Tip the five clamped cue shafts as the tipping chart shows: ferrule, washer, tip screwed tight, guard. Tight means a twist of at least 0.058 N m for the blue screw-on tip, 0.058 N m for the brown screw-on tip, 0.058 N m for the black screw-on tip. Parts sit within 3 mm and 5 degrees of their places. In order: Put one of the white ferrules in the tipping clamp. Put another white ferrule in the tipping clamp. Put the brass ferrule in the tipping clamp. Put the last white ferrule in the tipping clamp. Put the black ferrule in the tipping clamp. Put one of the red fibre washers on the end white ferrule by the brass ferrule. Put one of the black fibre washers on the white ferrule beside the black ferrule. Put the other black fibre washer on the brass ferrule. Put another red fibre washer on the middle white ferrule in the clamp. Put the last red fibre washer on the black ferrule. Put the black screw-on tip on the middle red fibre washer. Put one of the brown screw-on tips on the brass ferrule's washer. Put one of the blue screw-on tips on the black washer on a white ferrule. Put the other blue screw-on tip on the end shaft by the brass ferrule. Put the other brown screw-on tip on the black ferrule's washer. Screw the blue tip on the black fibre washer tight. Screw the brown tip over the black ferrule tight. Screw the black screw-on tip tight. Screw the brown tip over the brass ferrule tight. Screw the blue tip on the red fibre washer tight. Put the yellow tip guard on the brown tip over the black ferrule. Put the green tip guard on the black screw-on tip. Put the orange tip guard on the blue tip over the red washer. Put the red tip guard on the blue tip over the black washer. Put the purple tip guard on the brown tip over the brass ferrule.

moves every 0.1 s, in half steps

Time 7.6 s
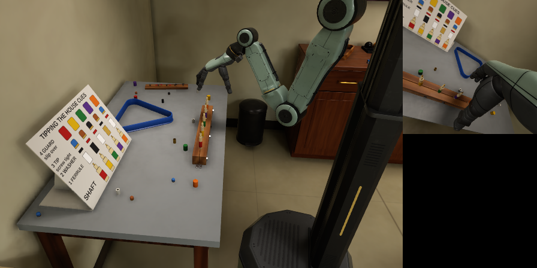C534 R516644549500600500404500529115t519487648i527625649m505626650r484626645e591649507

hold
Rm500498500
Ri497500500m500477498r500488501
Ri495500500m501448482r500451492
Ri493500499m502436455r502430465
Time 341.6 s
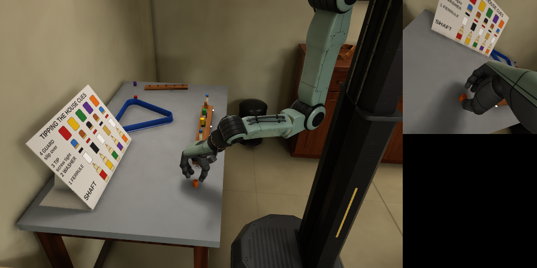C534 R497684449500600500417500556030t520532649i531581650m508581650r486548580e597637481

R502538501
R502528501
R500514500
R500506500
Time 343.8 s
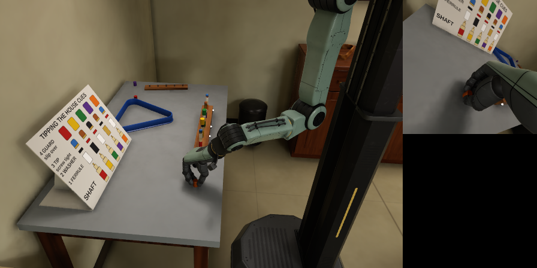C534 R497690450500600500417500556009t520542648i531569650m508570650r486549575e598637482

Rm500495498r500500497
Rt501510497r500501497
R500498500
R500484503r500501497
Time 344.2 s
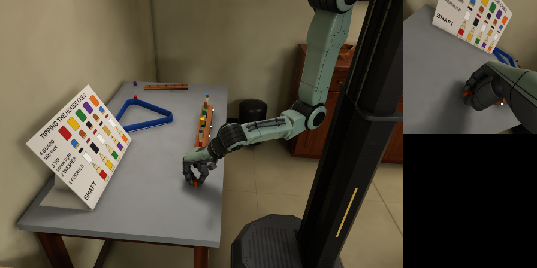C534 R497690450500600500417500555009t520542648i531569650m508570650r486550572e598637482

R500464507
R501446518500498500500r500501497
R505434531501496498500
R506426549501496498500
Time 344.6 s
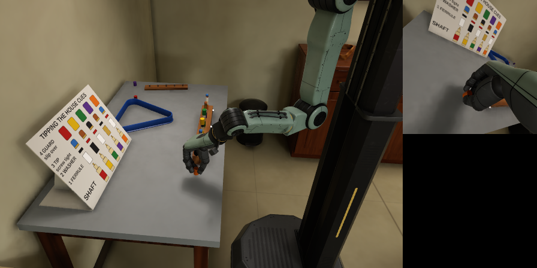C534 R497677455500600500416500554009t520542648i531569650m508570650r486551568e599637482

R506422564500496500500r500501499
R506426576500496500500
R507432582
R508440587
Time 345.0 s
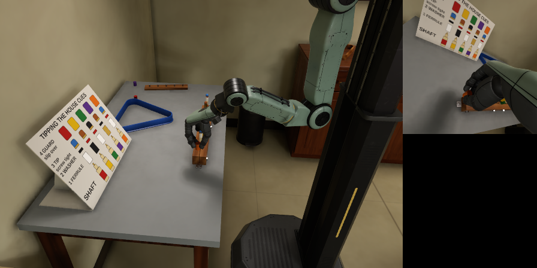C534 R499661472500600499414500552009t520542648i531569650m508570650r486551568e603637483

R512448593501498498500
R515458592
R515466592
R515476592502502501500
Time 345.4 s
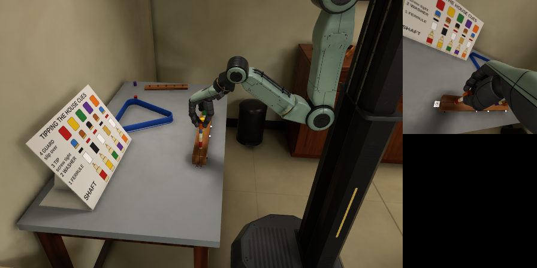C534 R502652493500600499414501551009t520542648i531569650m508570650r486551568e605636480

R516486591
R517494589503502500500
R517498592503504500500
R517502592
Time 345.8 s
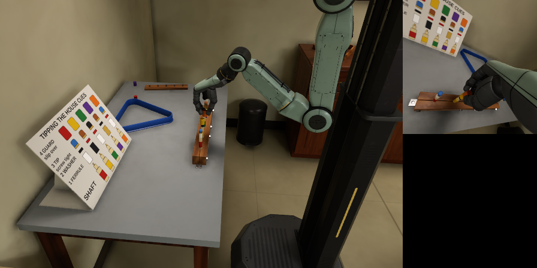C534 R506651513500600499415500552009t520542648i531569650m508570650r486551568e604636477

R518504595
R517504596503504500500
R513504601
R511502604
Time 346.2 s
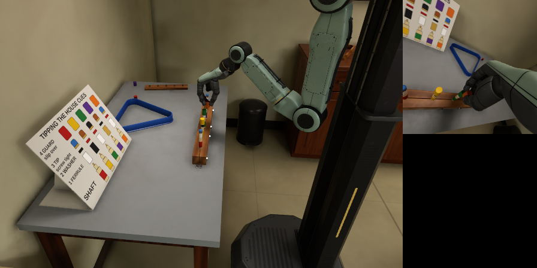C534 R509652532500600499415500553009t520542648i531569650m508570650r486551568e598637477

R507498606501504498500
R504496607t502509498m499494498
R498496608502502501500
R495496605502502501500
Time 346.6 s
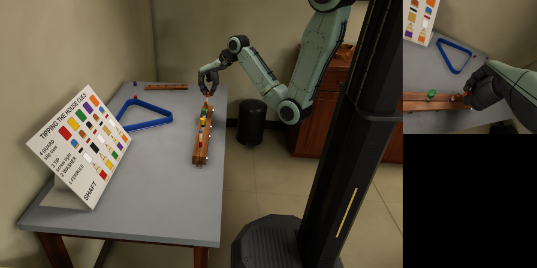C534 R509651559500600499416500555009t520541649i531569650m507569650r486551568e587636488

R496502591
R495508571
R497514545
R498516523
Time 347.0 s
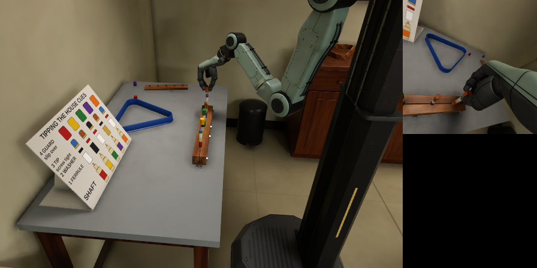C534 R509653573500600499417501555009t520541649i531569650m507569650r486551568e582635498

R499514509
R499508502
hold
hold
R500500500
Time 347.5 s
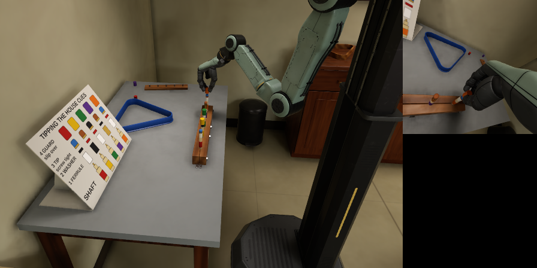C534 R508655573500600500417500555009t520541649i531569650m507569650r486551568e582635498

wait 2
R500506500
R500510500t500510497m500496498
R500512500
R500512500
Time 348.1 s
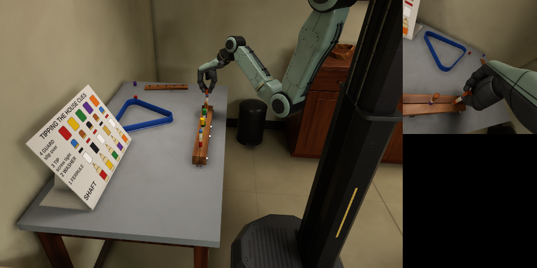C534 R508657573500600500417500555009t520541649i531569650m508570650r486551568e582635497

R500516500
R500516500
R500516500
R500518500
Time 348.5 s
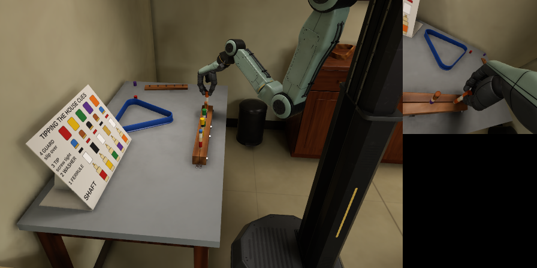C534 R508660573500600500417500555009t520541649i531569650m508570650r486551568e583635496

R500514500
R500508500
R500504500
hold
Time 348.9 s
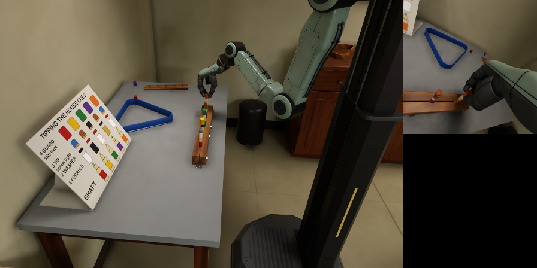C534 R508662573500600500417500555009t520541649i531569650m508570650r486551568e584635495

hold
R500504500t501505498i499498499m500498499
R502504501t500499500i500499500m500499500
Ri500501500m500501500
Rm500501500
Rt500499500i500501500m500502500
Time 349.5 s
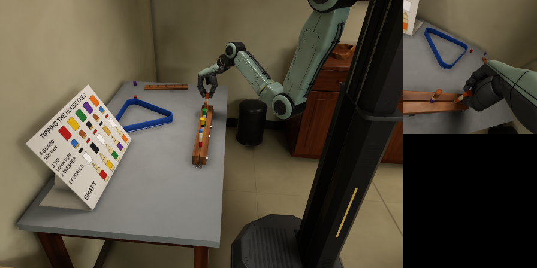C534 R509663573500600500417500555012t520539649i531570650m508571650r486551568e584635495

R500502500i500502500m500502500
Rt500495500i500506500m500505500r500500501
R500498500t500493500i500511500m500508500r500498505
R500484500i500509500m500507500r500499506
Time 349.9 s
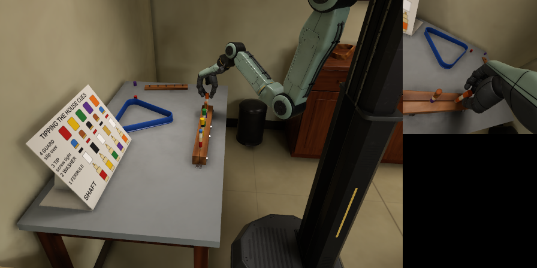C534 R509663573500600500417500555025t520534649i531578650m508578650r486550571e584635495

R499468494i500505500r500499506
R503458475r500499506
R507458453m501501500r500499505
R510472428r500499504
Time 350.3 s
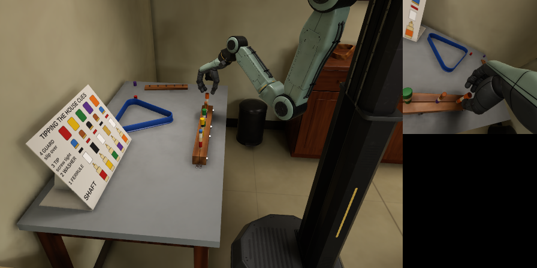C534 R510654566499600500417499555030t519532649i531581650m508580650r486549578e584635494

R513488411
R514496413500502500500
R510498428
R506498450498502499500
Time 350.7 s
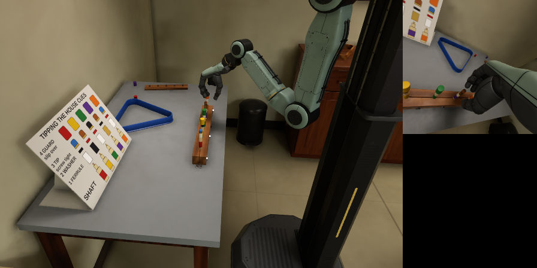C534 R512653549500600501417499556030t519532649i531581650m509581650r486549579e592637482

R505498469
R502500487
hold
hold
hold
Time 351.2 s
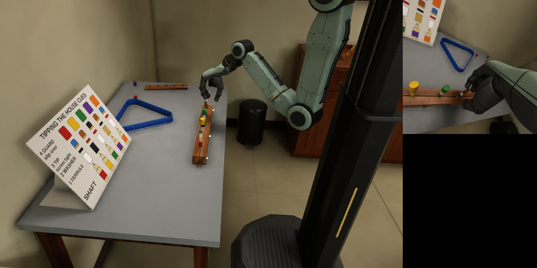C534 R513653546500600500418500557030t519532649i531581650m509581650r486549579e594637480

B500500498
B500500495
B500500489
B500500483
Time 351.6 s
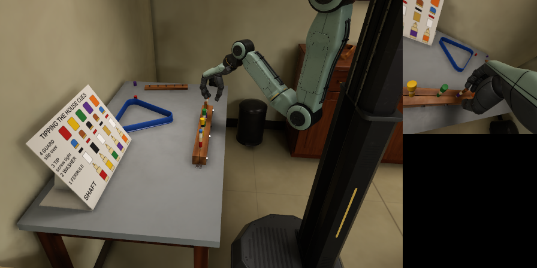C534 R514653548500600500419500558030t519532649i531581650m509581650r486549579e594637481

B500500478
B500500473
B500500468
R502500501 B500500464
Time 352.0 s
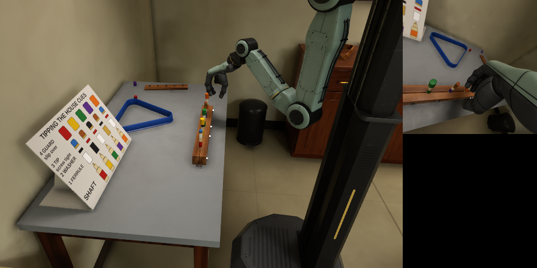C534 R520653556500600500424500564030t519532649i531581650m509581650r486549579e594637482

B500500459
B500500454
B500500450
B500500447
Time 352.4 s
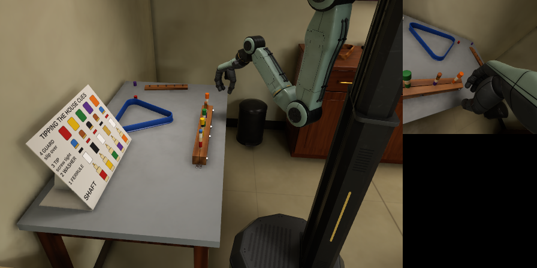C534 R531653568500600500433500574030t519532649i531581650m509581650r486549579e595637485

B500500444
B500500441
B500500438
B500500435
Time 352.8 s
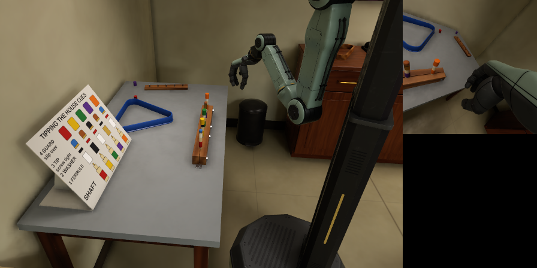C534 R549653582500600500448500585030t519532649i531581650m509581650r486549579e597637489

B500500433
B500500432
B500500432
B500500431
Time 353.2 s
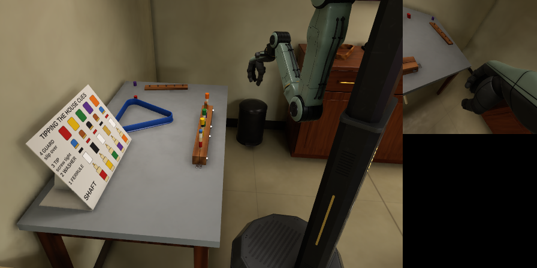C534 R572653593500600500466500594030t519532649i531581650m509581650r486549579e599637492

B500500431
B500500431
B500500432
B500500433
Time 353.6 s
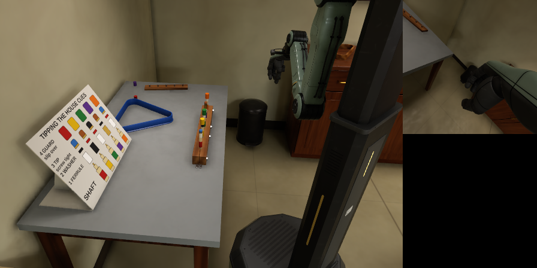C534 R597653599500600500487500599030t519532649i531581650m509581650r486549579e602637495

B500500434
B500500437
B500500439
B500500442
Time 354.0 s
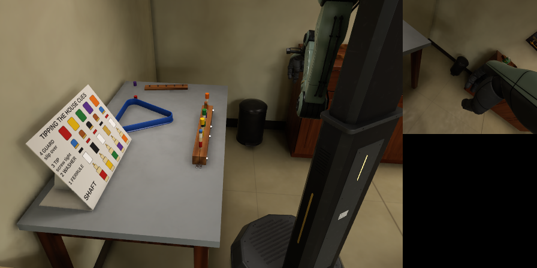C534 R621653601500600500507500600030t519532649i531581650m509581650r486549579e606637497

B500500446
B500500450
B500500453
B500500457
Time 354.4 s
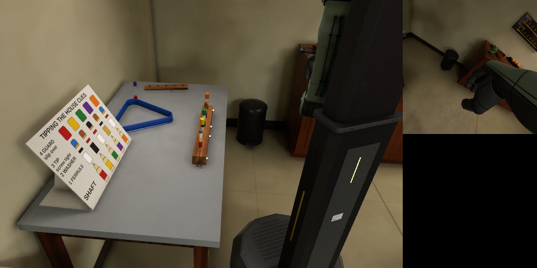C534 R640653598500600500522500597030t519532649i531581650m509581650r486549579e609637498

B500500461
B500500466
B500500472
B500500477
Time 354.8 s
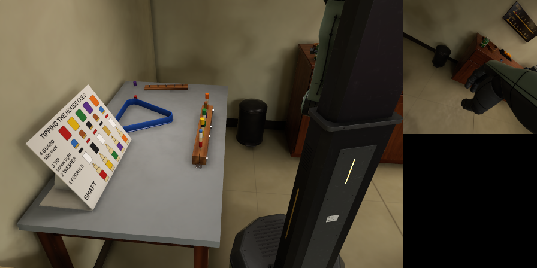C534 R653653595500600500533500595030t519532649i531581650m509581650r486549579e611637499

B500500482
R497500500 B500500487
B500500493
B501500498
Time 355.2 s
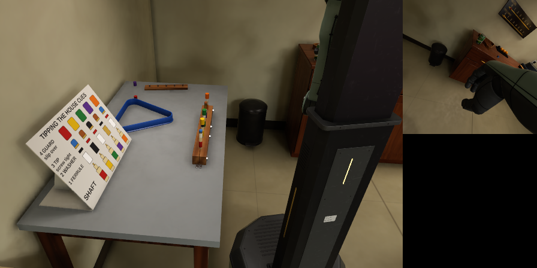C534 R657653593500600500537500593030t519532649i531581650m509581650r486549579e612637499

B505500500
B512500500
B520500500
B527500501
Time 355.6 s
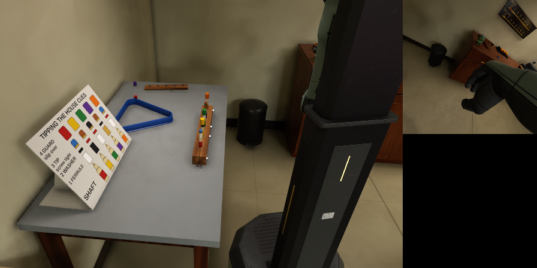C534 R657653597500600500537500593030t519532649i531581650m509581650r486549579e611637504

B533500501
B538500500
B544500500
B550500500
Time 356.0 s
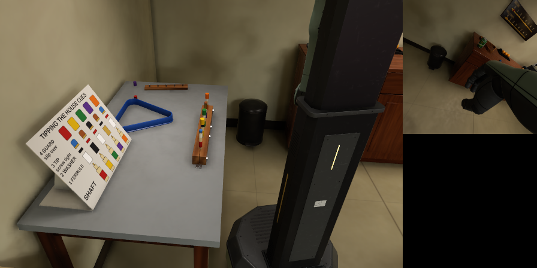C534 R654653614500600500537500593030t519532649i531581650m509581650r486549579e608637520

B554500500
B557500500
B560500499
B561500499
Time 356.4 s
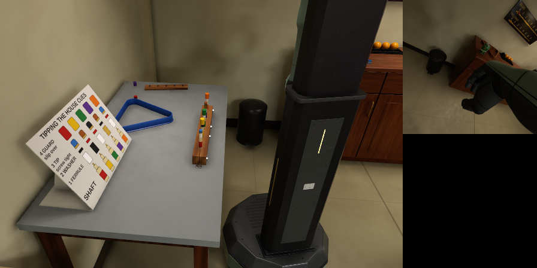C534 R650653639500600500537500593030t519532649i531581650m509581650r486549579e604637545

B562500500
B563500500
B563500499
B561500499
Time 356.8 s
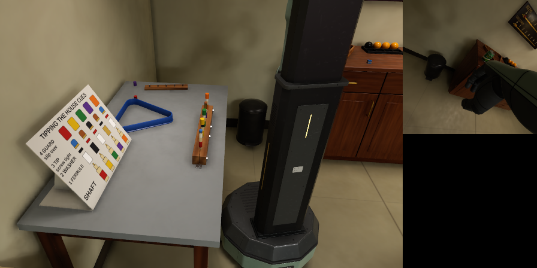C534 R646653666500600500537500593030t519532649i531581650m509581650r486549579e600637572

B559500500
B556500500
B552500500
B547500500
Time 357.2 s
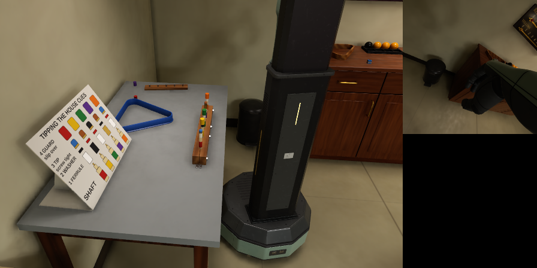C534 R642653691500600500537500593030t519532649i531581650m509581650r486549579e596637597

B542500500
B535500500
B529500500
B523500499
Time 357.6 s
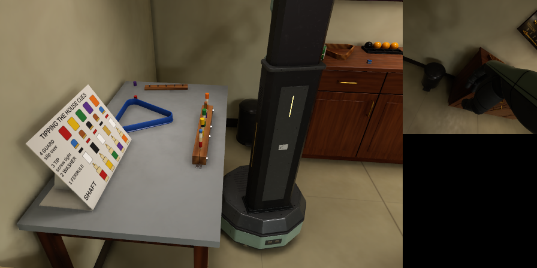C534 R640653707500600500537500593030t519532649i531581650m509581650r486549579e594637613

B516500499
B509500500
B503500502
B500500508
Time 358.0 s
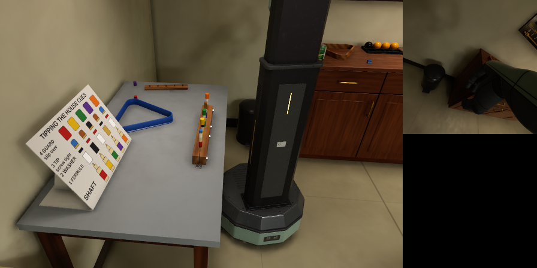C534 R639653712500600500537500593030t519532649i531581650m509581650r486549579e593637617

B499500516
B499500525
B500500533
R499500502 B500500541
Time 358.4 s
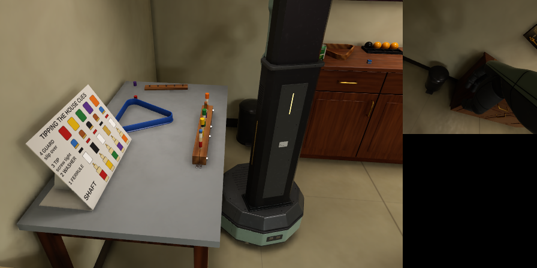C534 R631653714500600500530500595030t519532649i531581650m509581650r486549579e592637617

B500500548
B500500553
R498498499 B500500558
R497500500 B500500562
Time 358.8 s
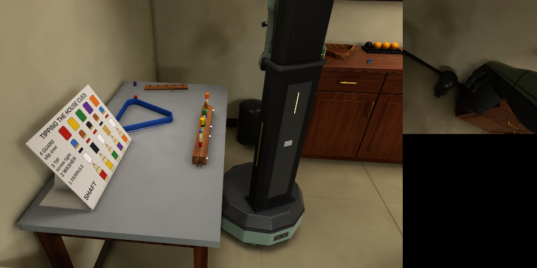C534 R611653718500600500515500599030t519532649i531581650m509581650r486549579e589637616

B500500564
B500500565
B500500565
B500500563
